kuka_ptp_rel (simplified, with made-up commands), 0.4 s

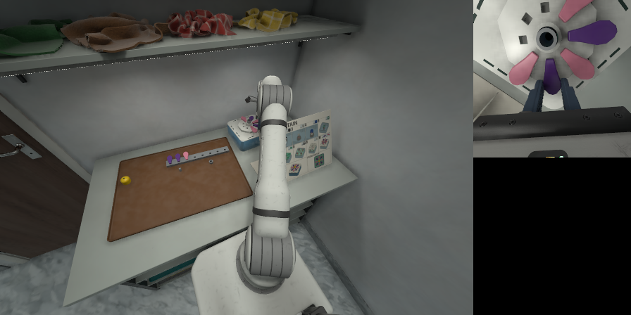R joints 29 53 61 0 66 103, 666 -341 118, 0 0 -100, 74 -67 0, 27. Torso joints 516. Base. Camera -4 117 707, 61 -28 -74, -41 -91 0

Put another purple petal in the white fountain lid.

PTP_REL {A1 -0.01, A2 0.08, A3 -0.06, A4 0.01, A5 -0.08, A6 0.00}
GRIP(41.8)
